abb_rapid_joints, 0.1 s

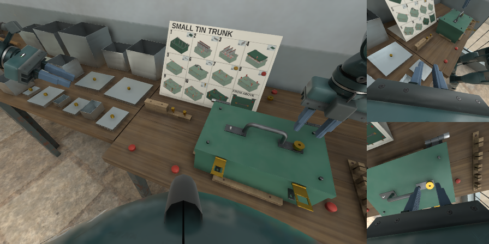R joints 94 74 -84 124 -84 97 76, 361 -304 978, 2 0 -100, -44 -90 -1, 38. L joints 85 60 -85 57 143 -87 91, 538 352 997, 8 -82 -57, -100 -9 0, 24. Torso joints 358. Base. Head 0 48. Camera 108 0 1284, 67 0 -74, 0 -100 0
T_ROB_R: MoveAbsJ [94.3,74.1,-83.9,124.2,-83.8,97.0,76.4], vmax, fine, tool0;
T_ROB_R: g_MoveTo 37.8;
T_ROB_L: MoveAbsJ [85.4,59.8,-85.4,57.0,142.9,-87.5,90.9], vmax, fine, tool0;
T_ROB_L: g_MoveTo 23.6;
Set_torso [358.0];
Set_base [0.0,0.0,0.0];
Set_head [0.0,48.1];

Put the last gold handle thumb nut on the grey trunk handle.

T_ROB_R: MoveAbsJ [93.1,70.8,-83.3,115.6,-88.0,95.1,64.7], vmax, fine, tool0;
T_ROB_L: MoveAbsJ [84.5,59.7,-83.7,56.9,142.0,-87.8,91.3], vmax, fine, tool0;
Set_head [0.1,48.0];
